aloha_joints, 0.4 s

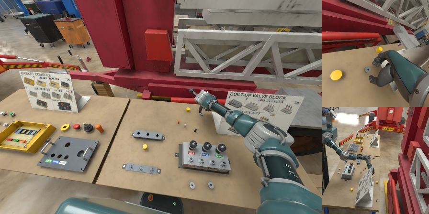R joints 65 27 -83 63 34 -74 94, 692 -199 70, 1 2 -100, 69 -73 0, 37, tips 15 21 124, 23 72 125, 6 73 125, -10 40 66, -22 40 59. Torso joints 830. Base. Camera 133 12 698, 64 13 -76, 19 -98 0
[1.139, 0.473, -1.452, 1.095, 0.595, -1.290, 1.639, 0.38, 0.015, 0.021, 0.124, 0.023, 0.072, 0.125, 0.006, 0.073, 0.125, -0.010, 0.040, 0.066, -0.022, 0.040, 0.059, 0.830, 0.000, 0.000, 0.000]

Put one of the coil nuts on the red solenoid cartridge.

[1.112, 0.397, -1.447, 0.927, 0.576, -1.229, 1.643, 0.38, 0.015, 0.021, 0.124, 0.024, 0.072, 0.125, 0.006, 0.073, 0.125, -0.010, 0.040, 0.066, -0.021, 0.039, 0.060, 0.830, 0.000, 0.000, 0.000]
